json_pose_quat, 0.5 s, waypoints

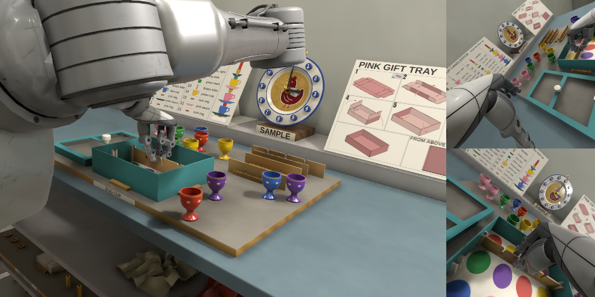R 551 -13 57, 7 -4 -100, 94 -33 8, 1, tips 17 41 134, 26 59 137, 7 60 135, -11 47 60. L 666 331 179, 0 0 -100, -68 73 0, 104, tips 9 10 133, 25 -112 135, 6 -113 135, -11 -113 131. Camera -190 -458 349, 90 33 -29, 36 -93 7
{"right": {"position": [0.551, -0.013, 0.057], "rotation": [0.038, 0.814, 0.579, 0.017], "gripper": 0.001, "thumb": [0.017, 0.041, 0.134], "index": [0.026, 0.059, 0.137], "middle": [0.007, 0.060, 0.135], "ring": [-0.011, 0.047, 0.060]}, "left": {"position": [0.666, 0.331, 0.179], "rotation": [0.003, 0.366, -0.931, 0.000], "gripper": 0.104, "thumb": [0.009, 0.010, 0.133], "index": [0.025, -0.112, 0.135], "middle": [0.006, -0.113, 0.135], "ring": [-0.011, -0.113, 0.131]}}

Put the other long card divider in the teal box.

{"right": {"position": [0.551, -0.013, 0.091], "gripper": 0.013, "thumb": [0.016, 0.036, 0.134], "index": [0.026, 0.066, 0.136], "middle": [0.007, 0.065, 0.135], "ring": [-0.011, 0.043, 0.068]}, "left": {"position": [0.666, 0.331, 0.180]}}
